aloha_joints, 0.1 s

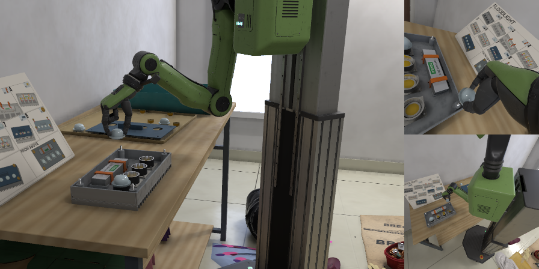R joints 2 1 123 -89 2, 464 -161 109, -1 0 -100, 100 -3 -1, 19, tips 15 23 124, 15 69 126, 6 45 63, -10 42 56. Torso joints 760. Base. Camera 839 1019 461, -47 -83 -28, -87 49 2
[0.038, 0.019, 2.152, -1.550, 0.034, 0.20, 0.015, 0.023, 0.124, 0.015, 0.069, 0.126, 0.006, 0.045, 0.063, -0.010, 0.042, 0.056, 0.760, 0.000, 0.000, 0.000]

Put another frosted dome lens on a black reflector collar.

[0.037, 0.017, 2.152, -1.549, 0.026, 0.04, 0.016, 0.031, 0.123, 0.016, 0.061, 0.124, 0.006, 0.045, 0.063, -0.010, 0.043, 0.056, 0.760, 0.000, 0.000, 0.119]
